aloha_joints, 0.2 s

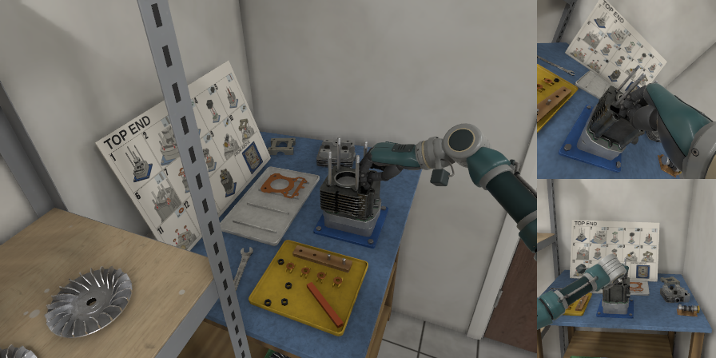R joints -19 12 57 109 68 -60 -48, 352 -487 926, 45 -3 -89, 89 -7 45, 0, tips 15 68 110, 24 45 117, 4 45 118, -10 44 54, -23 43 50. Torso joints 791. Base. Camera 206 216 1443, 41 -72 -57, -90 -43 -10
[-0.328, 0.214, 0.987, 1.909, 1.187, -1.052, -0.845, 0.00, 0.015, 0.068, 0.110, 0.024, 0.045, 0.117, 0.004, 0.045, 0.118, -0.010, 0.044, 0.054, -0.023, 0.043, 0.050, 0.791, 0.000, 0.000, 0.000]

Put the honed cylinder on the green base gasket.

[-0.353, 0.220, 1.006, 1.947, 1.180, -1.086, -0.793, 0.00, 0.012, 0.035, 0.124, 0.028, 0.063, 0.123, 0.004, 0.063, 0.124, -0.010, 0.042, 0.059, -0.021, 0.040, 0.055, 0.791, 0.000, 0.000, 0.001]
